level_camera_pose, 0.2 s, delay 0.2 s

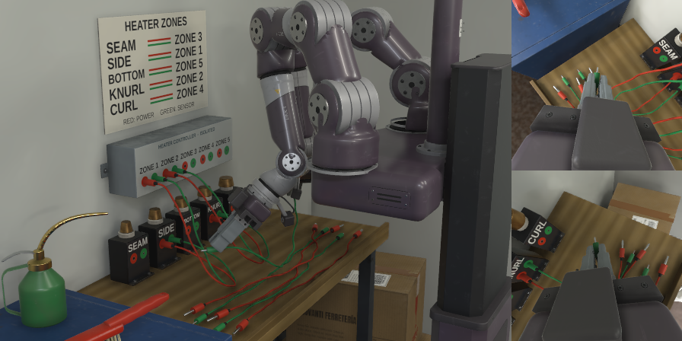R 95 553 1857, -7 71 70, 99 -1 11, 9. L -80 527 1388, -68 71 -17, -24 0 97, 10. Base. Camera 680, 0 26 97, 100 1 0
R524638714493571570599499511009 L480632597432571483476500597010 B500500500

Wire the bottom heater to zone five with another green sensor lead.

R521628713479571567595500530000 L484621619430571500500501600000
